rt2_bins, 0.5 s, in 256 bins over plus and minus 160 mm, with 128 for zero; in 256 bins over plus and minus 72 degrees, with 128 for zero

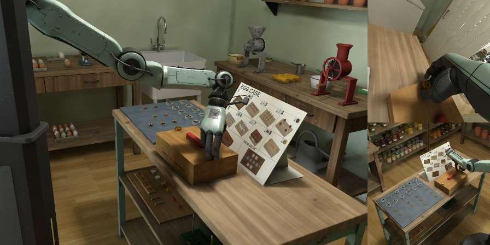R 154 -631 107, 0 0 -100, -97 25 0, 33, tips 20 30 149, 31 81 150, 8 82 150, -13 50 71. Base. Camera -1001 -586 674, 93 6 -37, 8 -100 4

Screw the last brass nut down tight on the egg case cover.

0 128 128 128 128 128 171 181 128 129 128 127 128 128 129 128 128 128 128 132 128 128 128
